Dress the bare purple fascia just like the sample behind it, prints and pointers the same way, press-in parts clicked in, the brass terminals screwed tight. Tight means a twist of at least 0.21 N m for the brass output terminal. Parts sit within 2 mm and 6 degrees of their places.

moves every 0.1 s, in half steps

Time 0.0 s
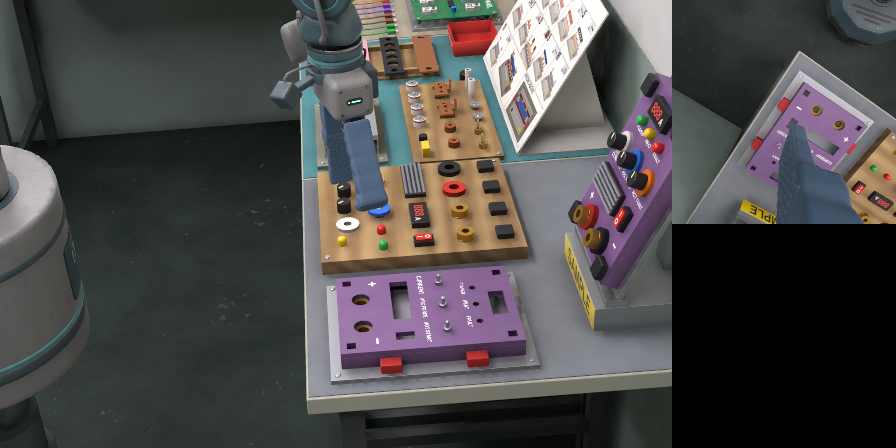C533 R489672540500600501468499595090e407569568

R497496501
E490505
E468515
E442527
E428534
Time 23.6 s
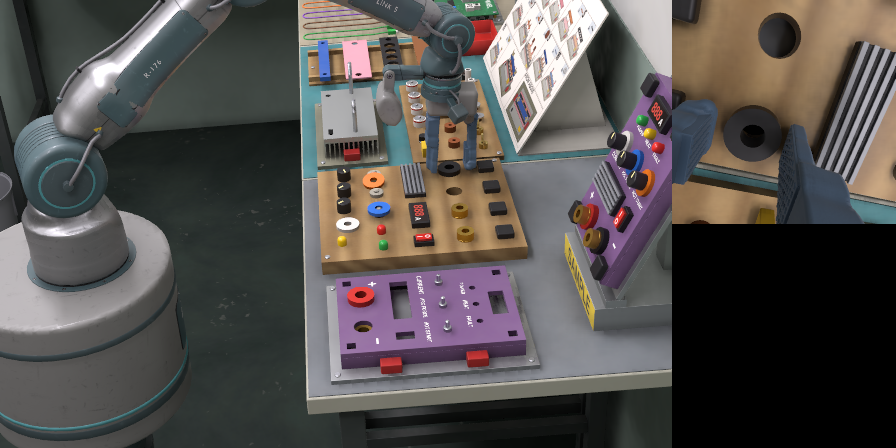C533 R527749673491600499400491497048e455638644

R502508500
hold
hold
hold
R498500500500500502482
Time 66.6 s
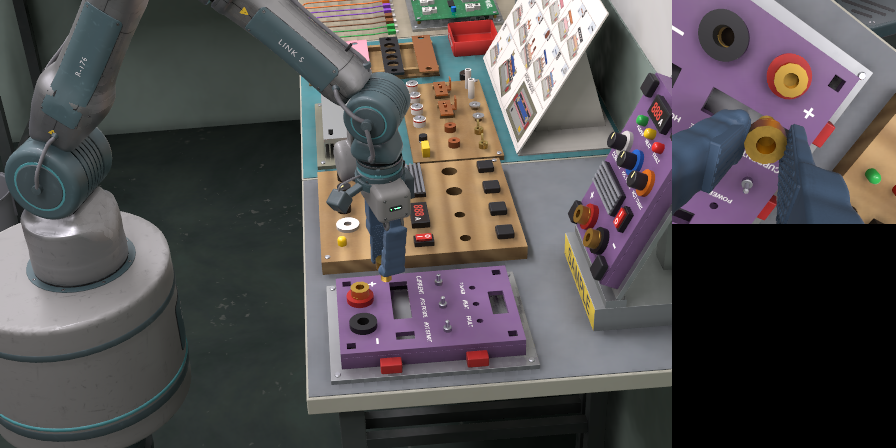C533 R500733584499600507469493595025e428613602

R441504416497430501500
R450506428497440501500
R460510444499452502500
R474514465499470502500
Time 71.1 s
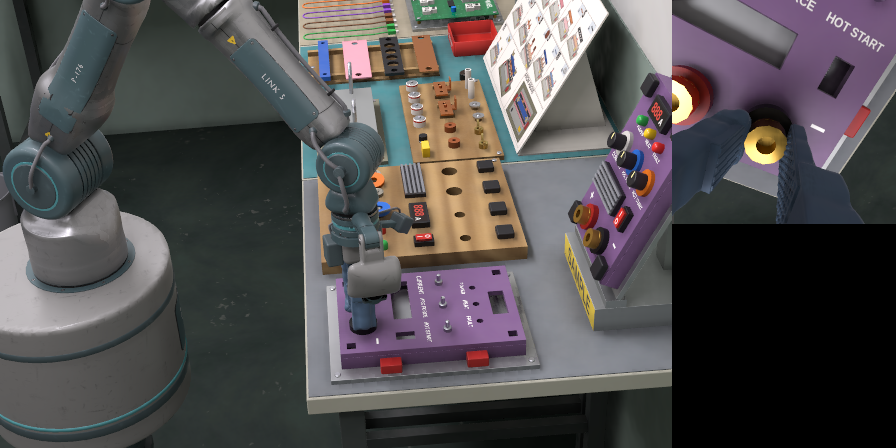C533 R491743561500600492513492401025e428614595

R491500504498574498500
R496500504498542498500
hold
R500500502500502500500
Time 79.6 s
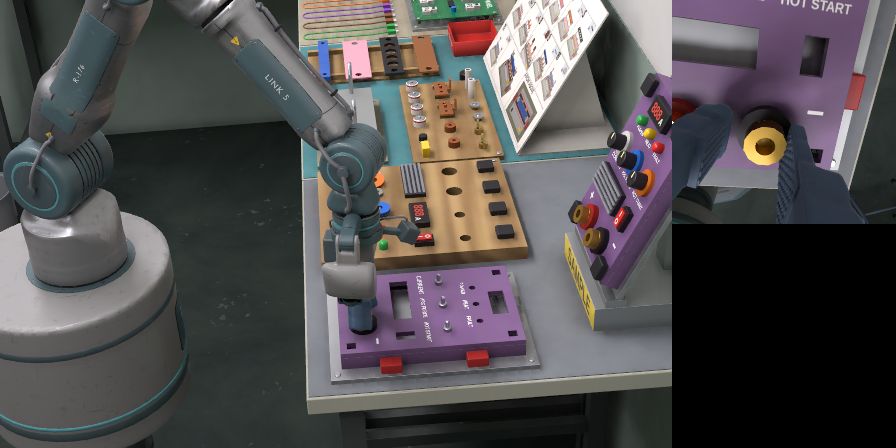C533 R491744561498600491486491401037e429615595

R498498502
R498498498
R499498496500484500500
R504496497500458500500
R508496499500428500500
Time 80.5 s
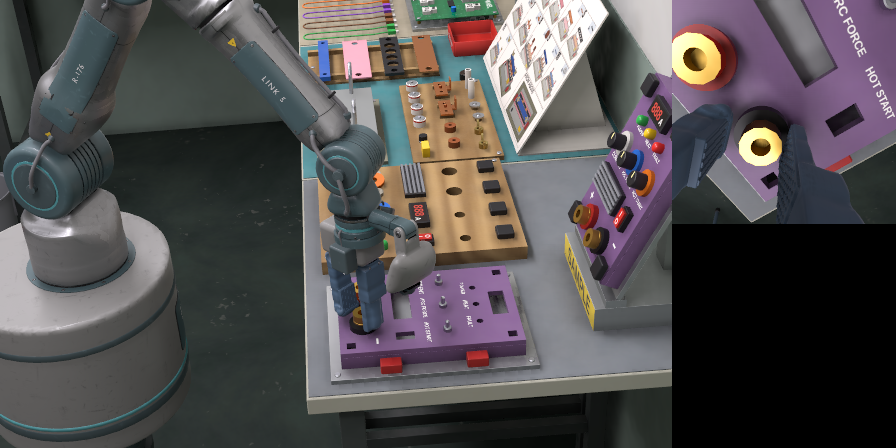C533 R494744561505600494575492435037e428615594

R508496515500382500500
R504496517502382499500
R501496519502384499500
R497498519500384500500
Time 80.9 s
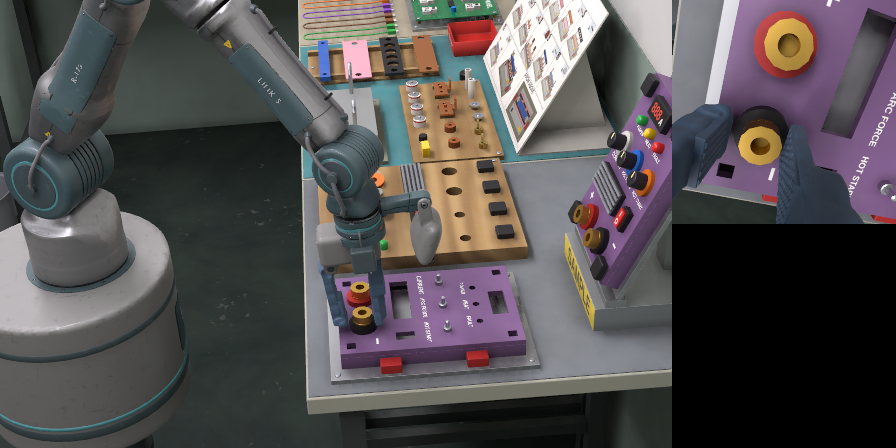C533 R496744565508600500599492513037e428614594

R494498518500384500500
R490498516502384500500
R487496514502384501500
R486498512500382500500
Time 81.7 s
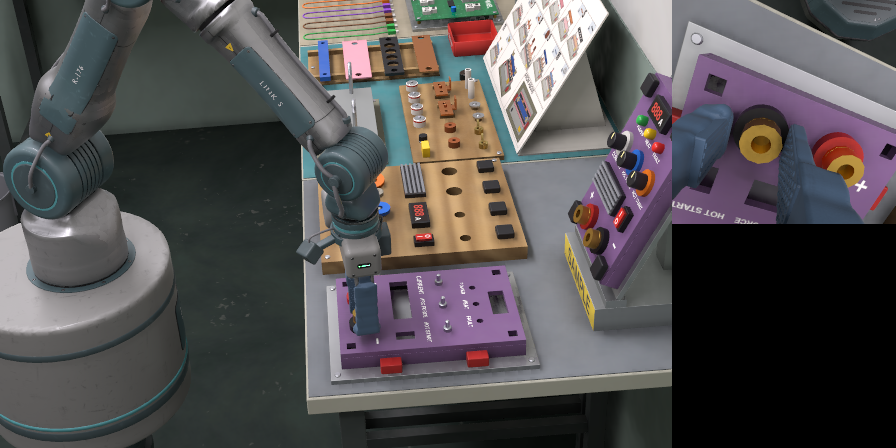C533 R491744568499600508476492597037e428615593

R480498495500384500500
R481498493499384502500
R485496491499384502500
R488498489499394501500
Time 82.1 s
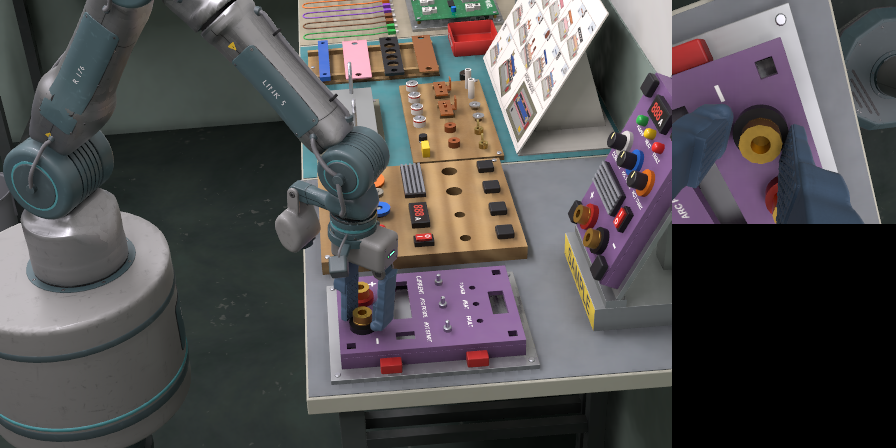C533 R488744567494600506417492555037e429615593

R492498488500412500500
R497498493500440500500
R503496497498472501500
R504496501498494500477
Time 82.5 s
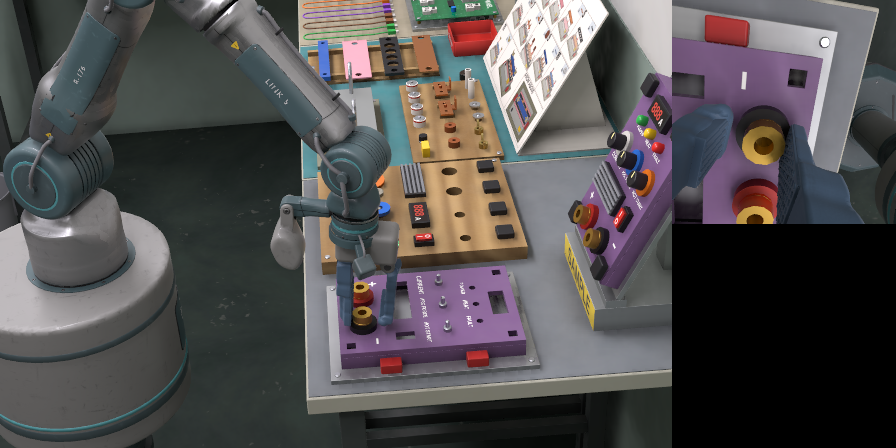C533 R488744565492600502401492513037e429615593

R502498502
hold
hold
R500498502500514498500
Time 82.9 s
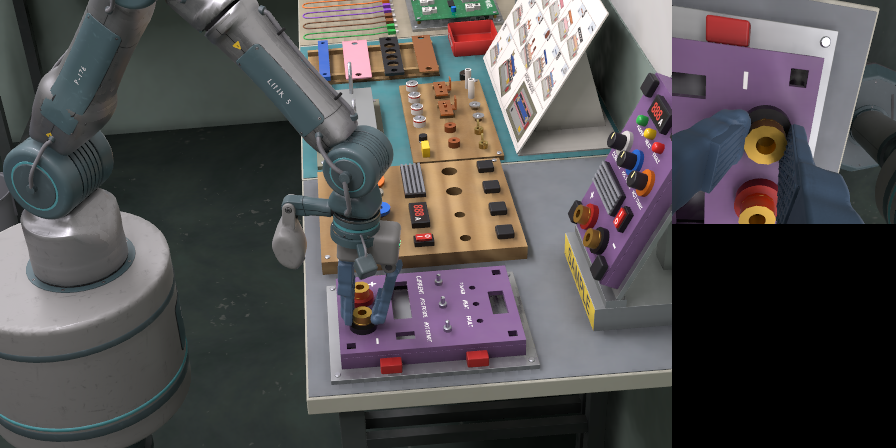C533 R488744565491600502401491513026e430616593

R501498506500542498500
R503498508500572498500
R505498509499598498500
R507498510499612498500
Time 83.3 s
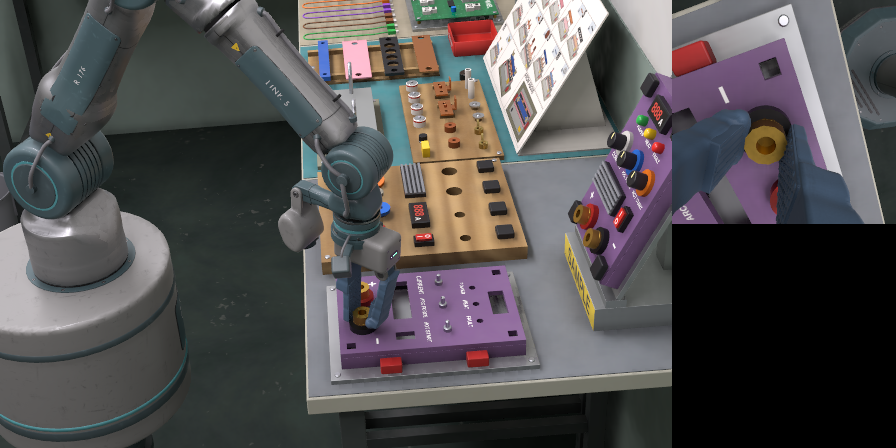C533 R489744566493600505418491556025e430616593

R508498509501616497500
R510498507500616497500
R510498503499616497500
R511498500499616497500
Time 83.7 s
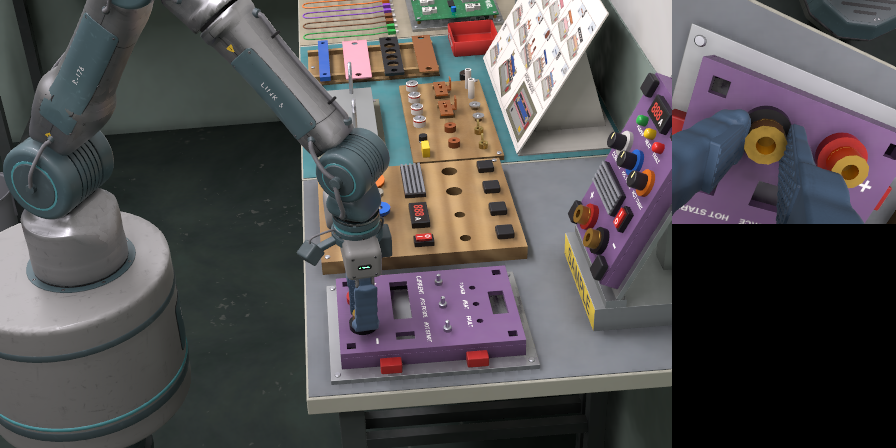C533 R491744568499600509487491599025e429615593

R510498497498616498500
R510498495500616498500
R507498494499616498500
R505498493499616498500
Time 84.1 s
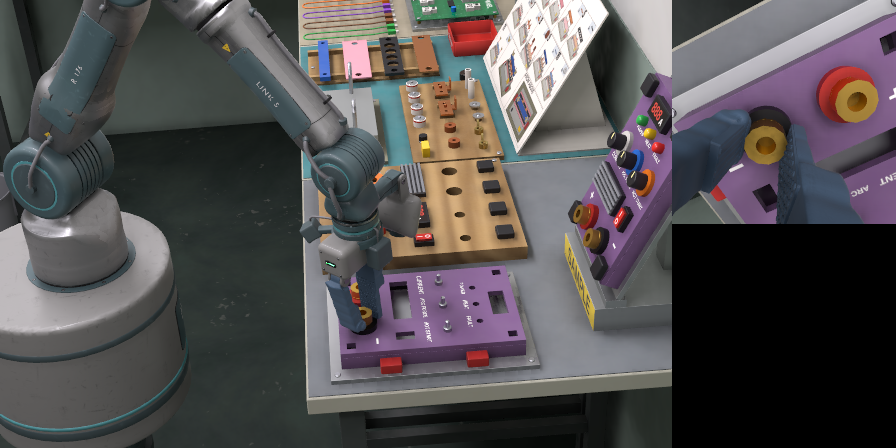C533 R494744566506600505572492568025e428615593

R503498492499616498500
R500498490498618499500
R498498490498618499500
R496498491498616500500
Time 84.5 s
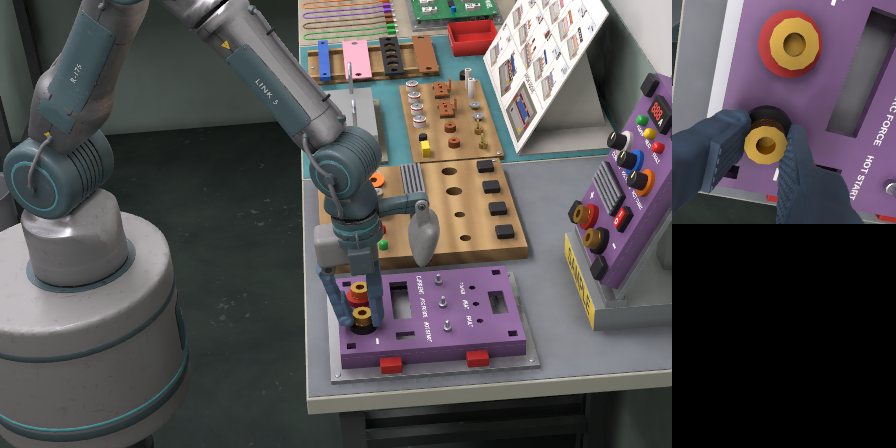C533 R495744563508600499599492491025e427614594

R492498492498616498500
R490496492500616498500
R489496494499616498500
R488496496499616498500
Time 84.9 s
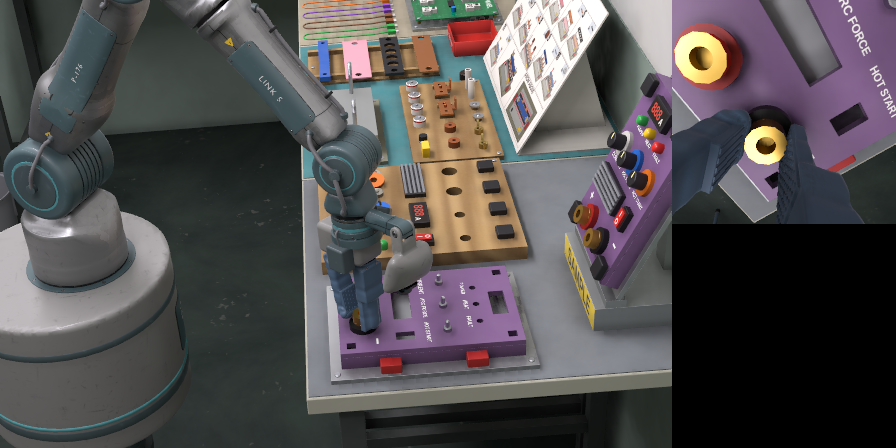C533 R493744561504600493560492420025e427614594

R487496499499618499500
R487496502498608499500
R489496503498588499500
R494496503498560500500
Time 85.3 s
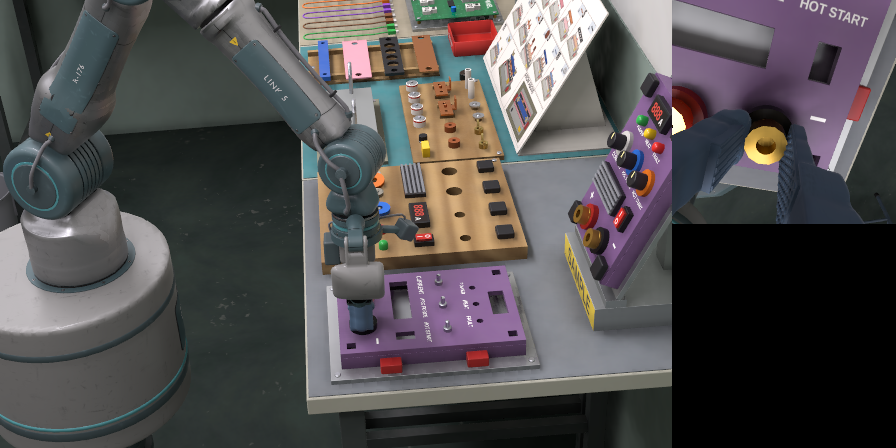C533 R491744561499600492499492400025e428615595

R496496504500528498500
hold
hold
R500496502500500500512
hold
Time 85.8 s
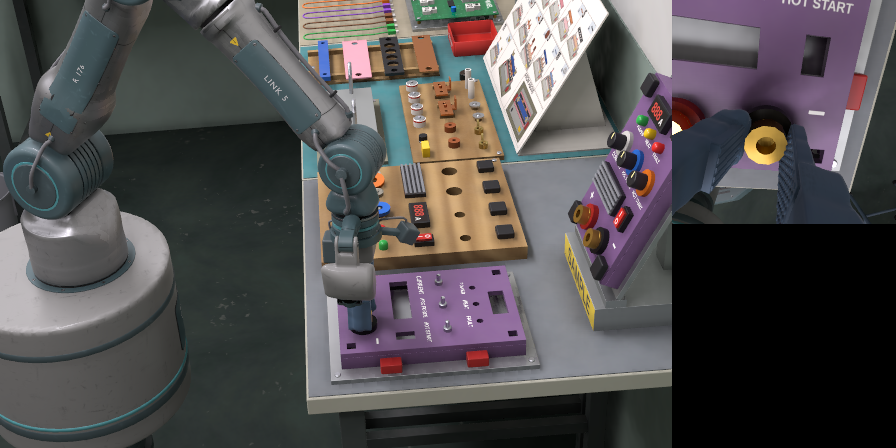C533 R490744561498600492486492401025e429615594

hold
hold
hold
R498496500
R499496496500492500500
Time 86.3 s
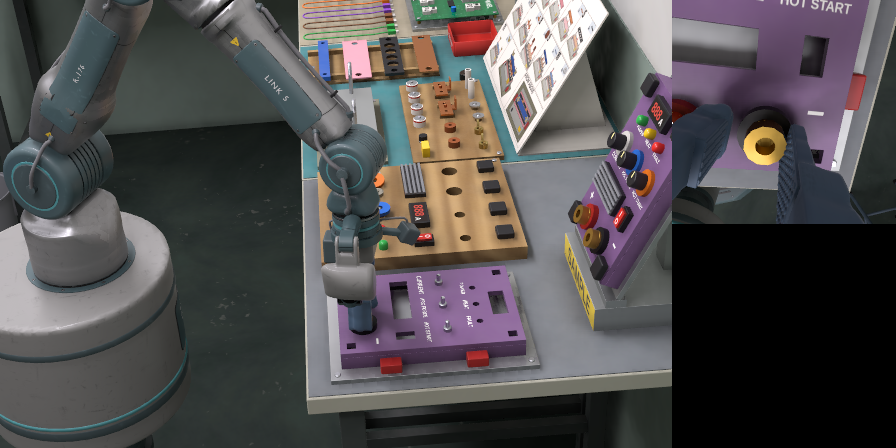C533 R491744561498600492486492401038e429615594

R501498496500470500500
R506498499500444500500
R510498503500414500500
R514496505500394500500
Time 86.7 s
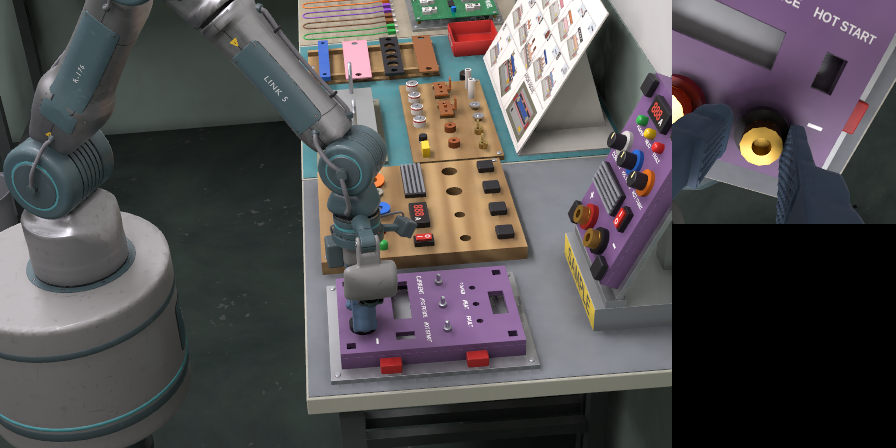C533 R492744560500600492514492401038e429615594

R513496507500386500500
R511496509500386500500
R508498513500386500500
R506498516501384499500
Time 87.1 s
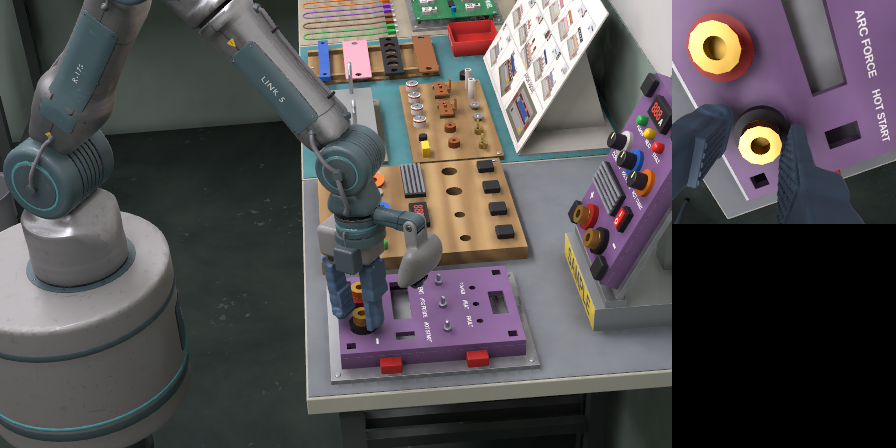C533 R495744562506600495587492451038e428615594

R503498517502384499500
R500496519500384500500
R496498519500384500500
R492498517500384500500
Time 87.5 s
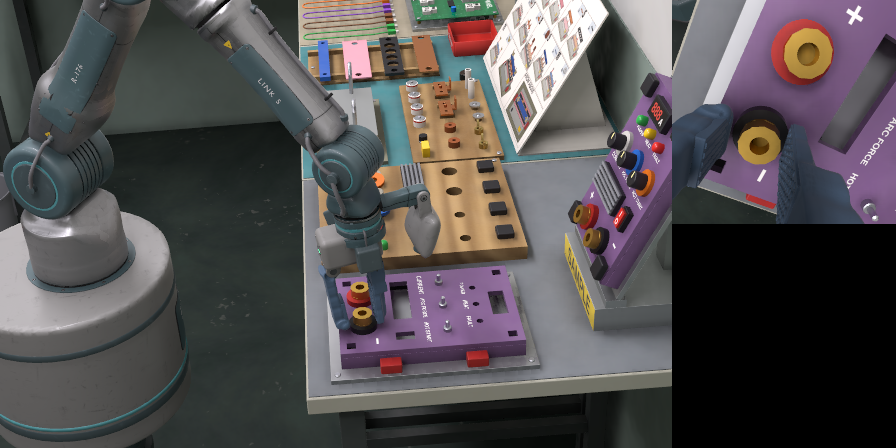C533 R496744565508600501594492532038e428614594

R489498515502386501500
R487496514502386501500
R485496511500384500500
R481498509500384500500
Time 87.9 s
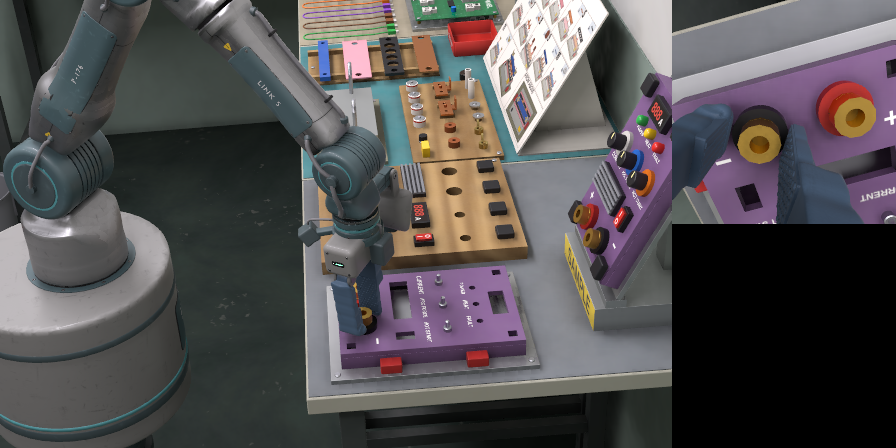C533 R493744568504600507540492591038e428615593

R480498505501384502500
R482498500500386502500
R482498496500386502500
R483498494500386500500
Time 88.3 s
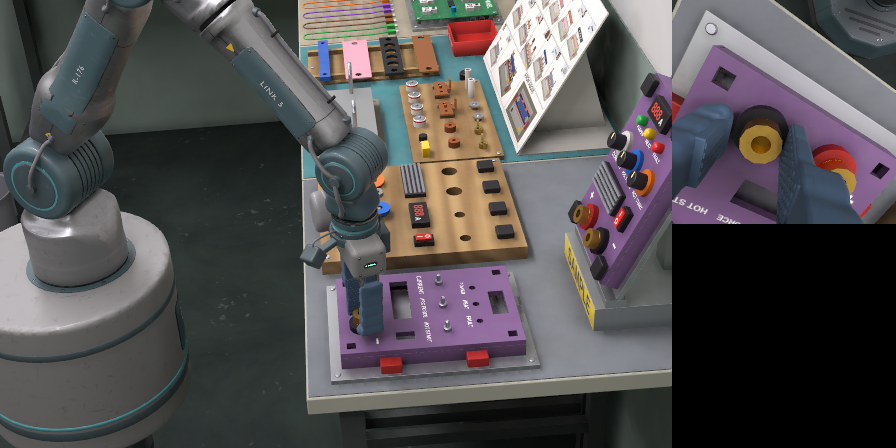C533 R490744568497600508460492591038e429615593

R483498493500384500500
R485496490499384502500
R488496487499384501500
R494498485498386501500
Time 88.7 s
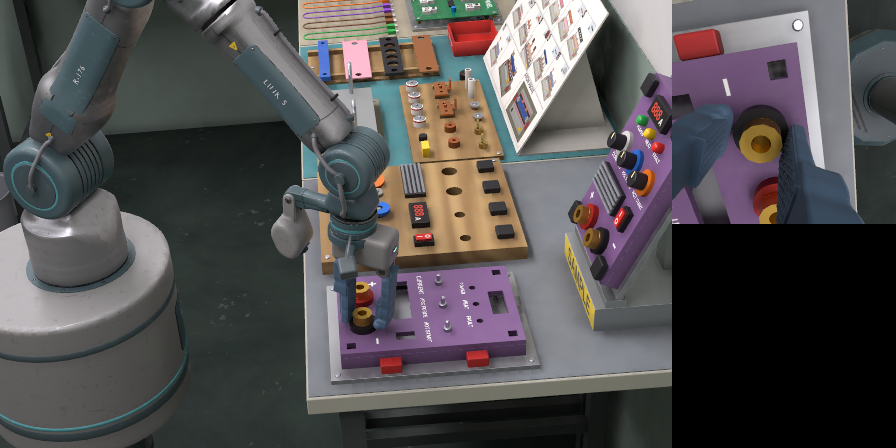C533 R487744566492600503405492531038e429615593

R497498484500386500500
R498498486500388500500
R499496488500404500500
R502496492498426501500
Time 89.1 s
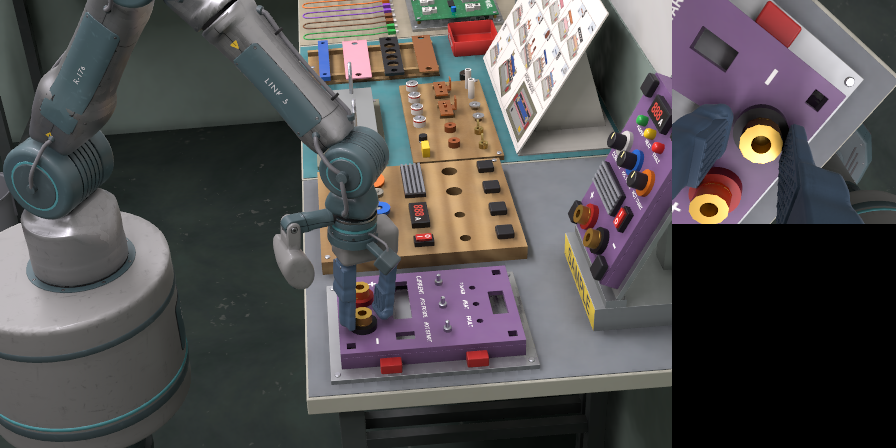C533 R487744563492600498408492462038e429615594

R504496497497458501500
R505498503500484500477
hold
hold
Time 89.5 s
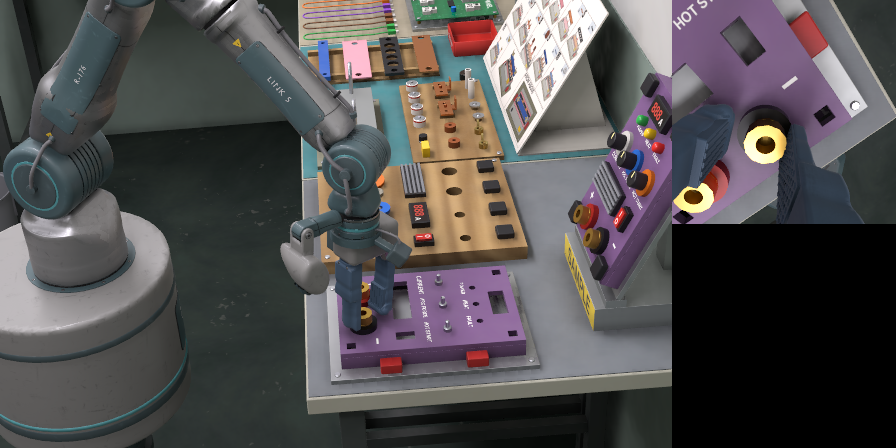C533 R488744562493600496421492439030e429615594

hold
R500498503498506499500
R499498504498530499500
R497498508500558497500
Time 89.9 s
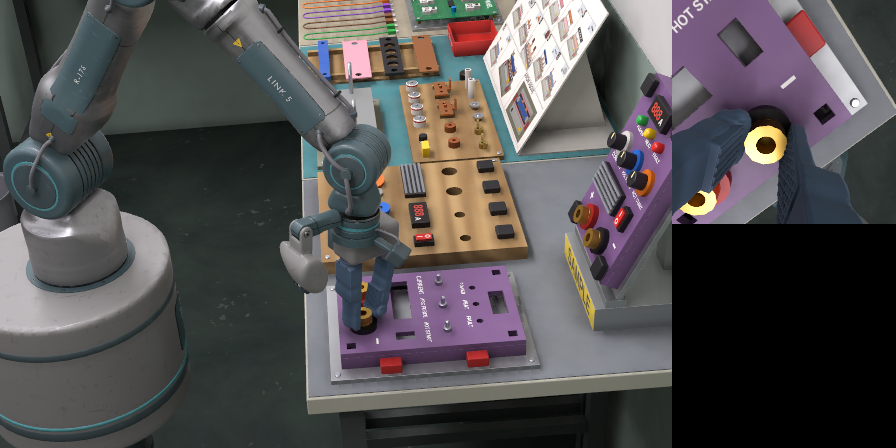C533 R488744563492600496417491445025e430615594

R497498512501588498500
R497498514501608498500
R500498515501618498500
R503498514500620498500
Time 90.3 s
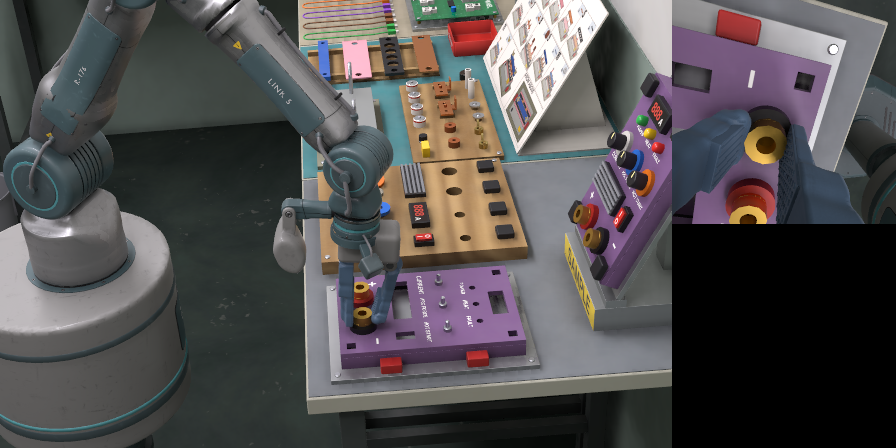C533 R488744565491600501400491503025e430616593

R506498513500618498500
R508498510499616498500
R510498508501616497500
R510498507500618497500
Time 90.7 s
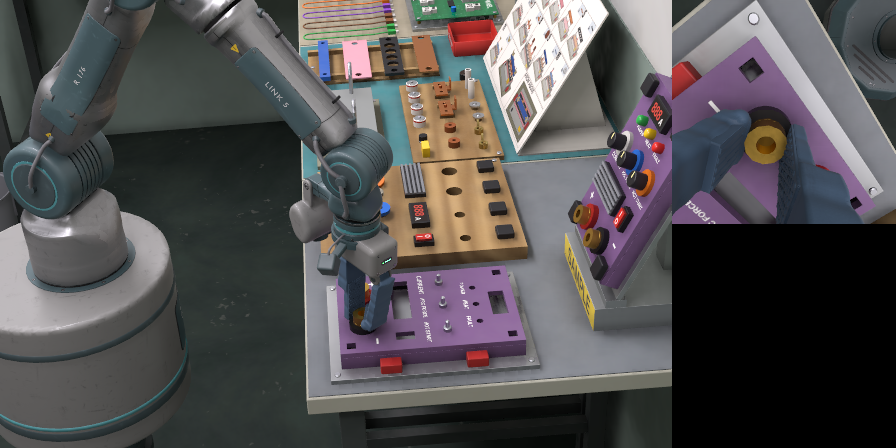C533 R489744567494600507437491577025e430616593

R511498505499618497500
R510498502499618497500
R510498500498618498500
R510498495498618498500
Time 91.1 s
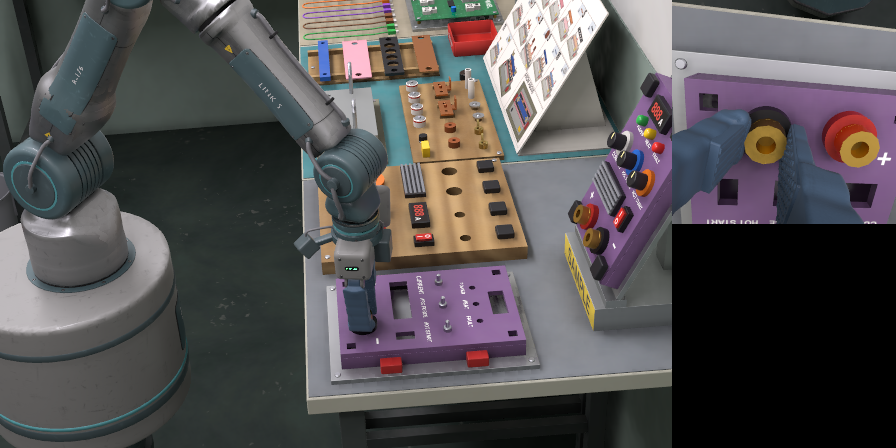C533 R493744567503600508527491596025e428615593

R507498494499618498500
R505496493499618498500
R504496492499616498500
R500496490498616499500
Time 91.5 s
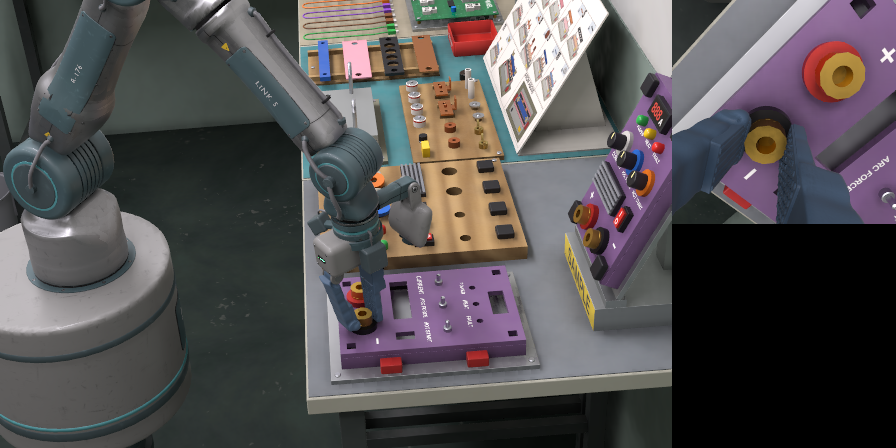C533 R494744566507600504585492552025e427614593

R498496490498618499500
R496496491500618500500
R492496490500618498500
R490496492500618498500
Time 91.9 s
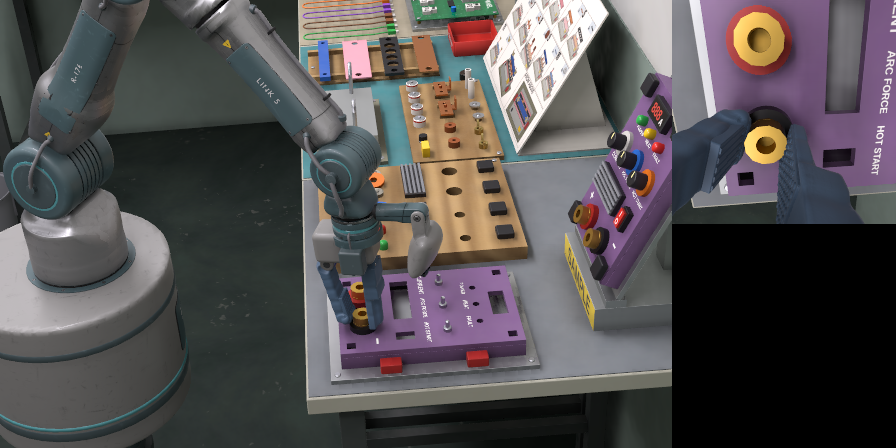C533 R494744562507600496592492461025e427614594

R489496494499618498500
R488496496499614498500
R487496499499600499500
R490496501500580500500
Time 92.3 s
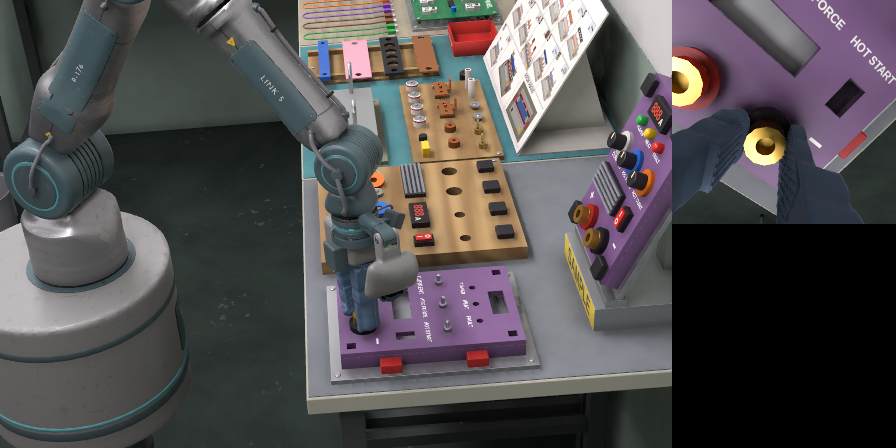C533 R493744561503600492544492411026e428614595

R490496503500548500500
hold
hold
hold
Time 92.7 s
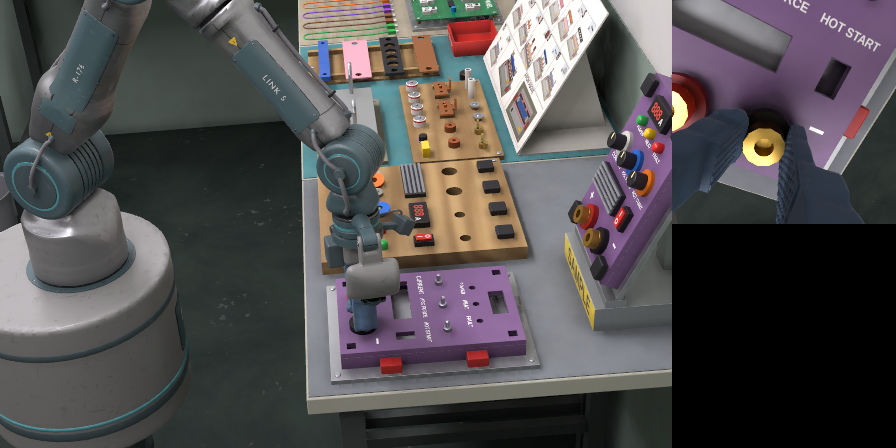C533 R492744561501600492518492402027e428614595

R495496503500502502510
R495496503500502502507
hold
R495498505
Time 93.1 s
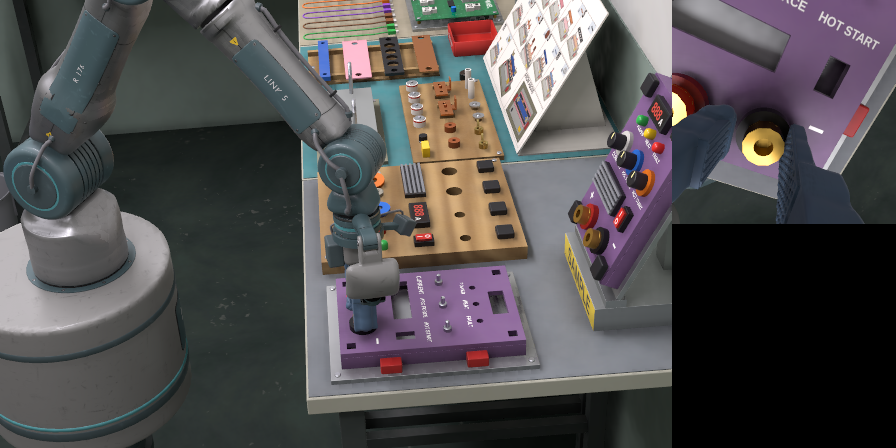C533 R492744560501600492516492402034e428615595

hold
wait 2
R495498505500498500500
hold
hold
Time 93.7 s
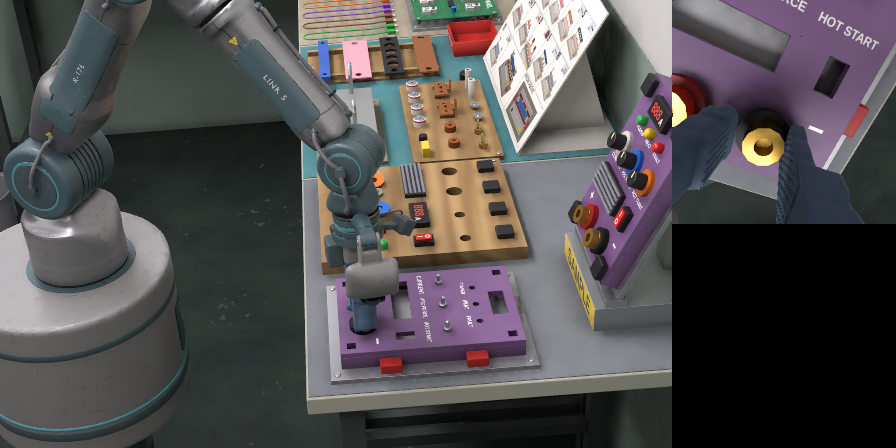C533 R492744560501600491517491402034e428614595

R495484503
R495472505500496500500
R499464518500480500500
R504464535500460500509
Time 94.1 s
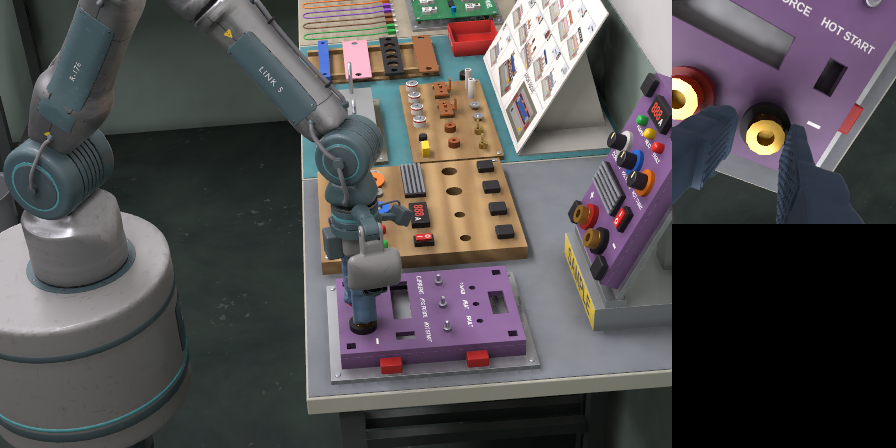C533 R492740562502600492525491404034e426613596

R508468559502438502500
R510480564499424502500
R511490562500418500500
R511492564501418498500
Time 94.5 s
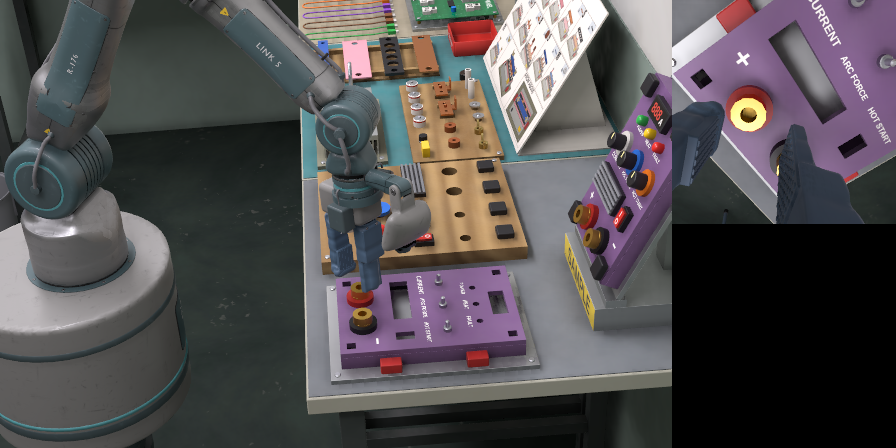C533 R494736573505600492566491425043e423610602

R510494567503418500500
R512494566501418502500
R513494567500420500500
R511496567502420499500
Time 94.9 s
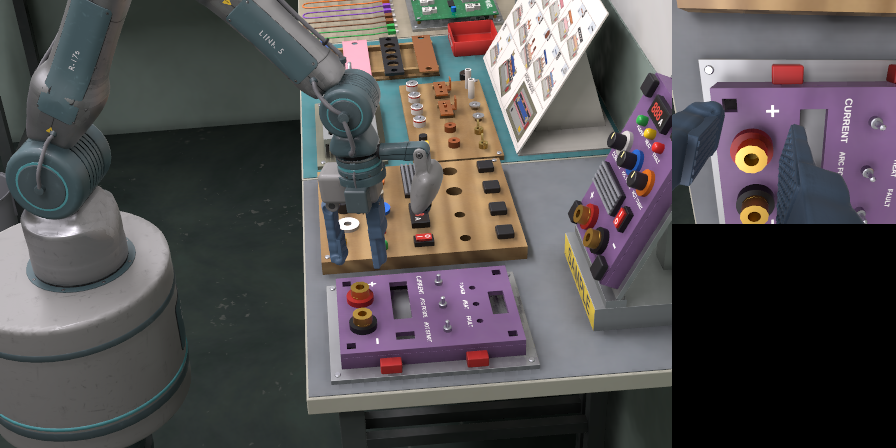C533 R498735589508600497598491482043e422609606

R510498568502418499500
R508500568502418500500
R509500568502418500500
R510498567502418500500
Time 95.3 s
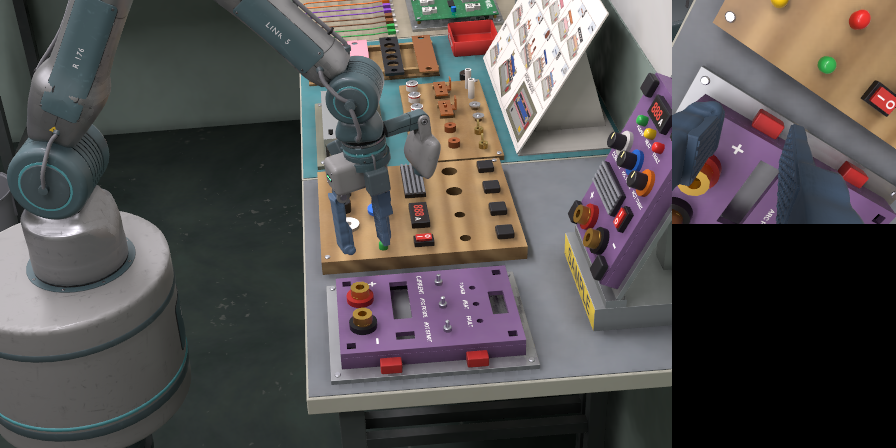C533 R500736603508600503591491540043e423609610

R511498567502418501500
R509500568502418501500
R509500569503418500500
R507502566501418499500
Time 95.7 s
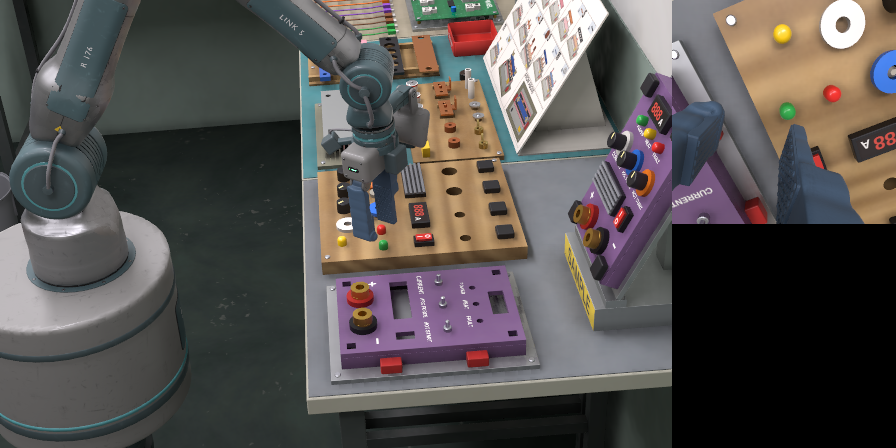C533 R502736617505600507553491584043e426611614

R509502566502418499500
R508502566501418502500
R508502565501418502500
R509502566502420500500
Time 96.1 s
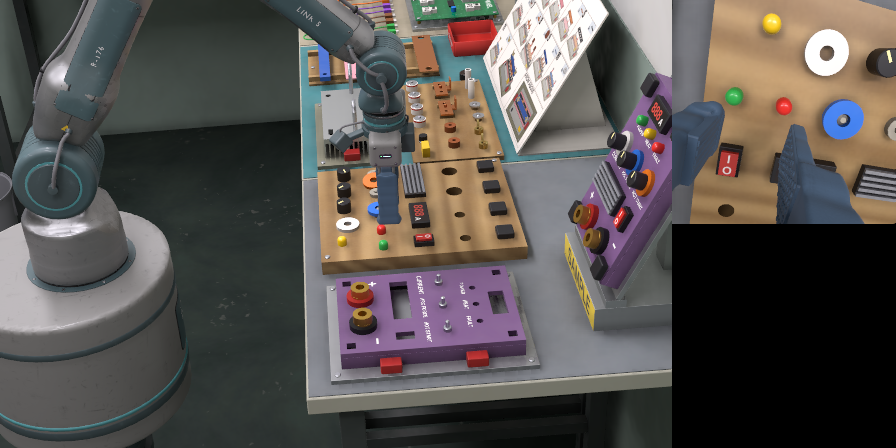C533 R504737630500600509496491600043e430613619

R509502566502420500500
R507504565500418500500
R508506566500418500500
R509506565502418501500
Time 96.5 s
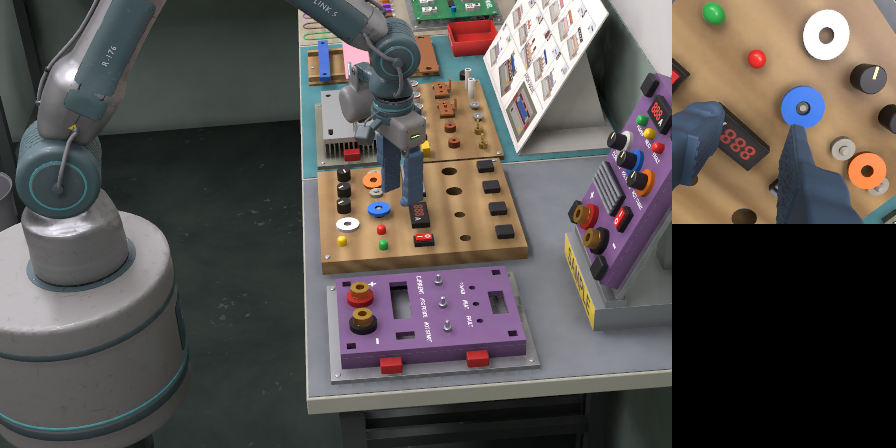C533 R506739644495600507441491581043e435616625

R510506565502418501500
R510508563502420501500
R509508562500420500500
R508510559500422500500
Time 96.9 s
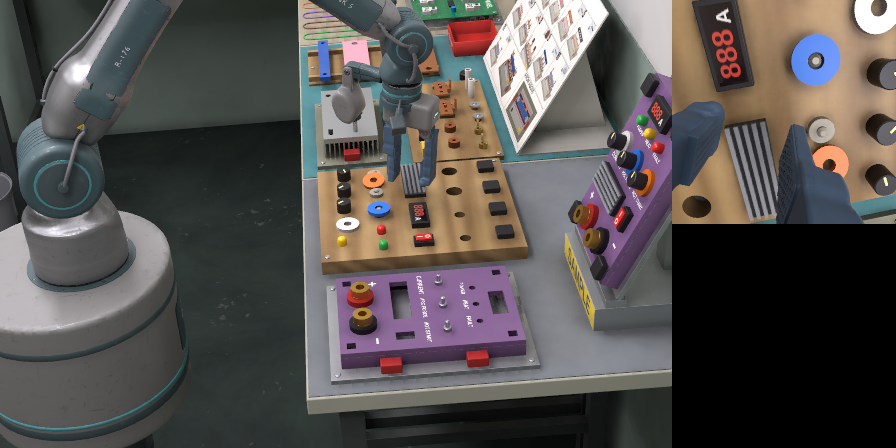C533 R509741657491600503406490534043e440621632

R507512554500432500500
R507514544500444500500
R505514528500462500500
R501512516500478500500
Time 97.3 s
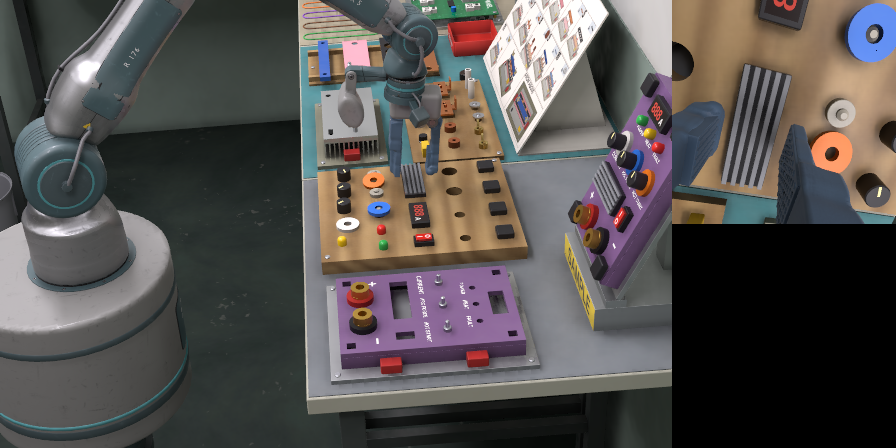C533 R510744664490600500401490501043e443625638

R500506506
hold
hold
R498498500
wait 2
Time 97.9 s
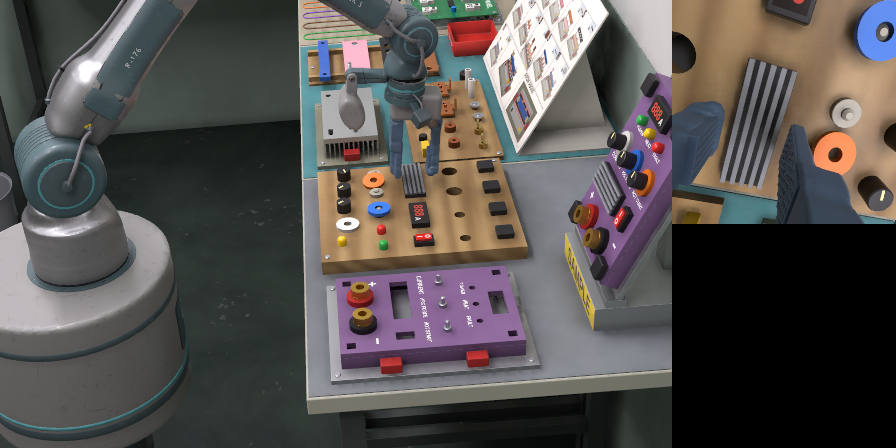C533 R510745665490599499401490497043e444626639

hold
R498498498
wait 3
R498504500
R498512500
R500518500
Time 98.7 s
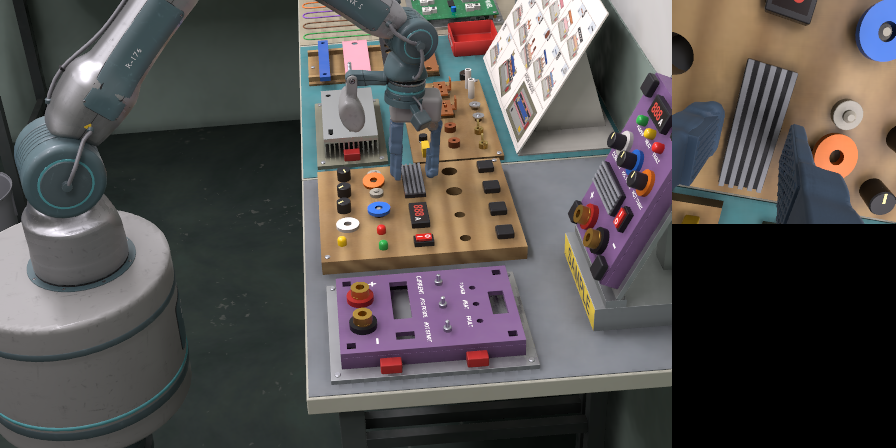C533 R510746665490600499401490497043e444626639

R500518500
R500514500
R500508500
hold
